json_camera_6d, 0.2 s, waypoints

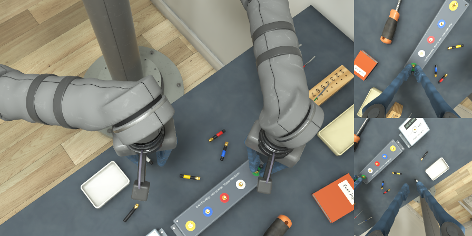R -52 81 683, 0 37 93, -99 14 -5, 22. L 188 111 764, 3 45 89, -87 -44 25, 6. Camera 821, 0 -37 -93
{"right": {"position": [-0.052, 0.081, 0.683], "rotation": [0.149, 0.918, -0.367, -0.989, 0.140, -0.052], "gripper": 0.022}, "left": {"position": [0.188, 0.111, 0.764], "rotation": [-0.501, 0.779, -0.376, -0.865, -0.437, 0.247], "gripper": 0.006}}

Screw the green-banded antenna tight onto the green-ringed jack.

{"right": {"position": [-0.052, 0.082, 0.683], "rotation": [0.149, 0.918, -0.367, -0.989, 0.140, -0.052], "gripper": 0.022}, "left": {"position": [0.188, 0.111, 0.764], "rotation": [-0.923, 0.355, -0.146, -0.383, -0.820, 0.426], "gripper": 0.000}}
